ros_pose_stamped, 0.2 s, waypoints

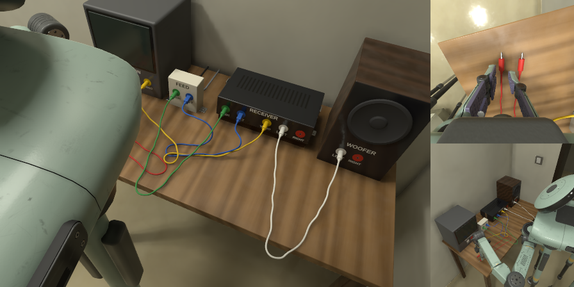R 538 187 826, 0 0 -100, 90 -44 0, 24. Base. Camera -38 -296 1447, 66 8 -75, 19 -98 6
pose: {position: {x: 0.5376, y: 0.1866, z: 0.8260}, orientation: {x: -0.848, y: -0.530, z: -0.002, w: 0.000}}
gripper: {position: 0.0245}
base: {forward: 0.0000, left: 0.0000, turn_left: 0.000}

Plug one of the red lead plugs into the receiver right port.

pose: {position: {x: 0.5378, y: 0.1886, z: 0.7979}, orientation: {x: -0.846, y: -0.533, z: -0.001, w: 0.001}}
base: {forward: 0.0003, left: -0.0007, turn_left: 0.000}
